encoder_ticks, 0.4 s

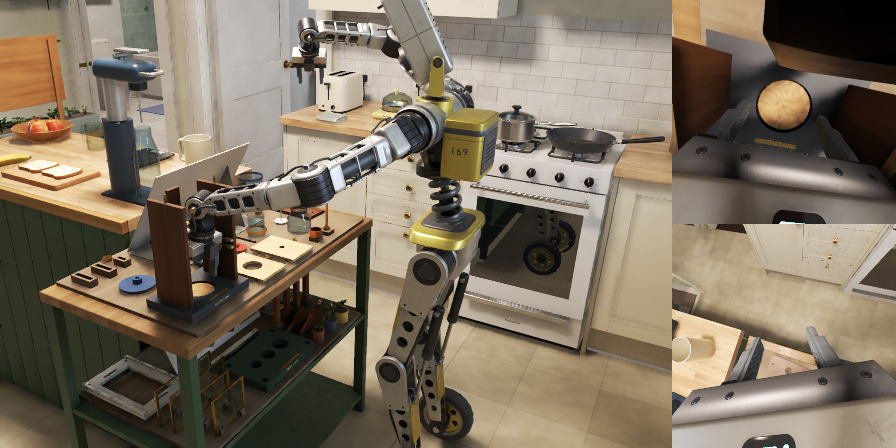R joints 128 15 -115 65 -86 103 101, 559 -206 451, 25 -51 -82, -90 -44 0, 60. L joints 52 72 -65 64 86 -68 -11, 439 563 68, 12 0 -99, -3 -100 0, 92. Torso joints 478. Base. Camera -515 1631 804, 43 -82 -38, -88 -47 1
3505,2220,737,2783,1071,3223,3199,60,2638,2863,1314,2780,3023,1271,1920,92,478,0,0,2048

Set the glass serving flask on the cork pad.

3505,2221,737,2782,1071,3223,3198,60,2559,3063,1310,3025,3087,1331,1980,92,478,0,0,2048
